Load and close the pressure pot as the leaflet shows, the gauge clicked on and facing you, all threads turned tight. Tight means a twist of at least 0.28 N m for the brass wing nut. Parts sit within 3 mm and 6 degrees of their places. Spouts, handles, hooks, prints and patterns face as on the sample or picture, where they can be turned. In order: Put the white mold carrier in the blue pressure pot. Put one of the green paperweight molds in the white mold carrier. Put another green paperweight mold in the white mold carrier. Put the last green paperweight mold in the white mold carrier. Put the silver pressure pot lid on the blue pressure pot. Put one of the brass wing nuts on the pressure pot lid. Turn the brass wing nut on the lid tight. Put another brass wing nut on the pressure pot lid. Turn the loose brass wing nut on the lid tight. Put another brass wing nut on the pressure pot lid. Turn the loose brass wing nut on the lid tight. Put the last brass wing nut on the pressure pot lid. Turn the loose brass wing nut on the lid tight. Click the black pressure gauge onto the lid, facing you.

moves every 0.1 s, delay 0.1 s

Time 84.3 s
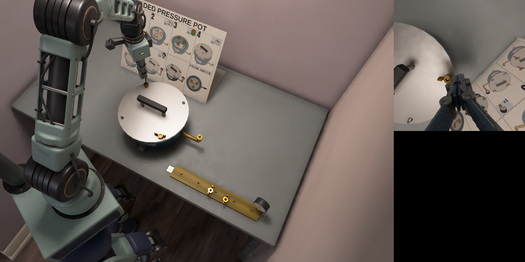C562 R452728434500600500453500588000e440603365

R517501473
R502500470
R486500474
R475500482
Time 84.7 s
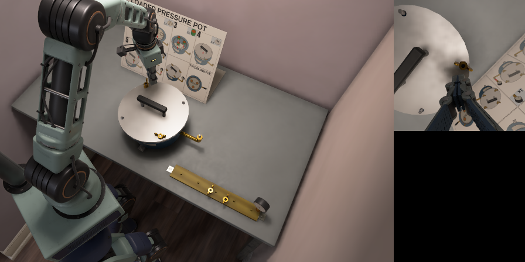C562 R457728423500600500453500588000e440599358

R470500499
R472500513
R482501526
R497502532
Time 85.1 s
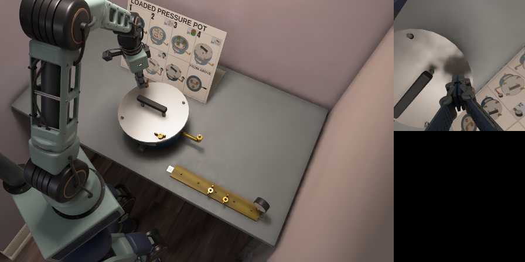C562 R445728423500600500453500588000e435599360

R514502528
R526500518
R530499501
R528500486
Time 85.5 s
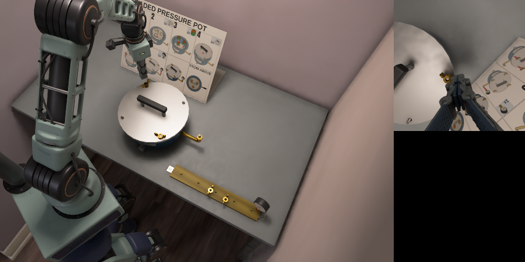C562 R452728433500600499453500588000e440603365

R516501474
R504502468
R486502472
R474502481e490491489
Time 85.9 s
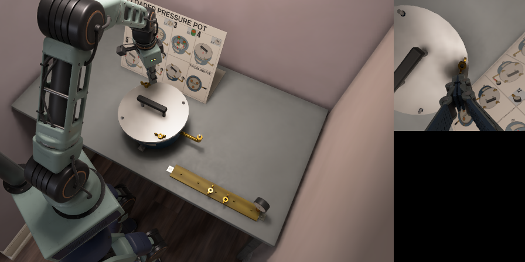C562 R457728423499600500453499588000e440599358

R469500499
R473500513
R483500526
R498500530
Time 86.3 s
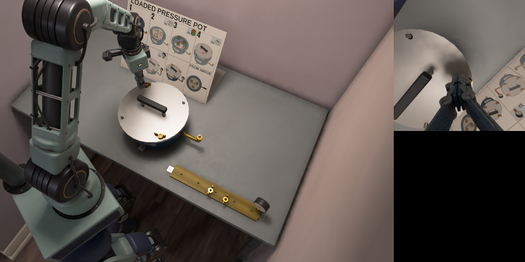C562 R445728424500600500453500588000e436599361

R514502524
R524500513
R520493506
R507487500501500500532
